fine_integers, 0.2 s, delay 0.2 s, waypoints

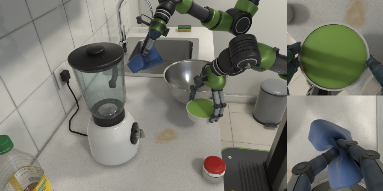R 624 121 385, 45 7 -89, 10 -99 -3, 0, tips 0 0 144, 12 10 150, -12 21 144. L 388 325 287, 21 19 -96, 67 -74 0, 97, tips 0 57 146, 12 -58 147, -12 -56 147. Camera 422 945 784, 21 -78 -58, -97 -21 -7
62391,12079,38503,-30036,-1435,-7238,0,0,-26,14383,1151,1019,14987,-1152,2145,14414,38825,32487,28709,-28074,-10830,-4069,9685,0,5684,14552,1151,-5777,14669,-1151,-5645,14700

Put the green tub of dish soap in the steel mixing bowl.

55979,11632,41812,-30114,-845,-6687,0,0,2369,12785,1151,-2077,13347,-1151,1476,14227,38835,32465,28773,-28070,-10828,-4073,8234,0,2760,14482,1151,-2830,14656,-1151,-2897,14686
